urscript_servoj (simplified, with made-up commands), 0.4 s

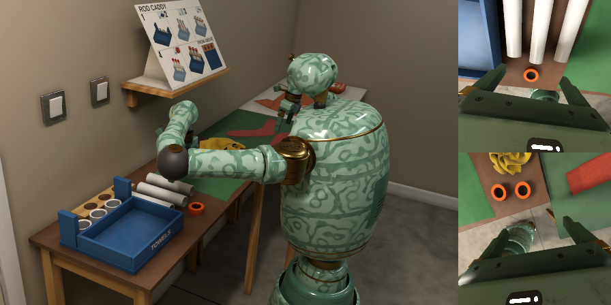R joints 41 72 -2 141 -150 151 172, 358 -338 175, 19 1 -98, 1 -100 -1, 110. L joints 105 49 -86 113 134 -117 103, 473 215 137, 0 0 -100, 0 -100 0, 110. Torso joints 243. Base. Camera -279 1237 805, 45 -79 -42, -85 -52 7
right: servoj([0.7235, 1.2508, -0.0322, 2.4643, -2.6186, 2.6303, 3.0065])
right: rq_move(0)
left: servoj([1.8384, 0.8592, -1.4948, 1.9657, 2.3402, -2.0489, 1.8011])
left: rq_move(0)
set_torso([0.243])
set_base([0.000, 0.000, 0.0000])

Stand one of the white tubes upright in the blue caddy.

right: servoj([0.7502, 1.2484, -0.0576, 2.4655, -2.6214, 2.6370, 3.0112])
left: servoj([1.8352, 0.8646, -1.4928, 1.9638, 2.3385, -2.0483, 1.7935])
set_base([0.001, -0.062, 0.0956])
